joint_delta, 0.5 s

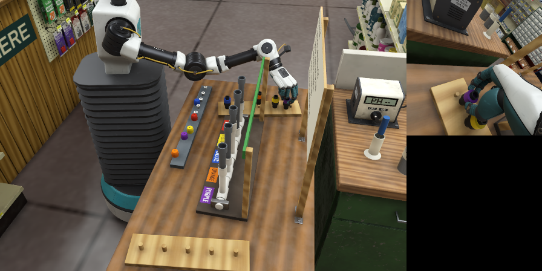R joints 66 -3 46 -36 -80 53, 720 -291 62, 7 -8 -99, 60 -80 10, 22, tips 15 27 124, 24 64 125, 7 63 125, -9 40 64, -21 39 58. Torso joints 267. Base. Camera 405 -1481 906, -2 76 -65, 100 0 -3

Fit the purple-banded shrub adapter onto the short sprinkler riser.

R530501516506463473485t501511498i499495498m499494498r500500494l501501496 B500500500
